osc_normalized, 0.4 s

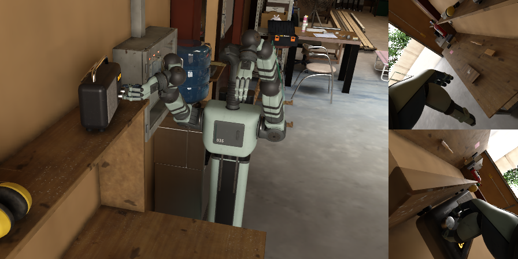R 591 -331 576, 18 -98 0, 96 17 -24, 18, tips 8 18 105, 17 60 106, 5 37 60, -8 34 53. L 465 60 572, 0 0 -100, -100 0 0, 81, tips 13 10 103, 18 -89 104, 3 -89 105, -11 -90 102. Camera 1818 171 1078, -88 -18 -44, -22 97 4

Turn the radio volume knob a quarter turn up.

[-0.003, 0.043, 0.002, 0.000, 0.000, 0.000, 0.37, 0.002, -0.028, 0.001, -0.002, 0.029, 0.000, 0.000, 0.000, 0.000, 0.000, 0.000, 0.006, 0.000, -0.002, 0.000, 0.000, 0.000, 0.000, -1.00, 0.000, 0.000, 0.000, 0.000, 0.000, 0.000, 0.000, 0.000, 0.000, 0.000, 0.000, 0.000]
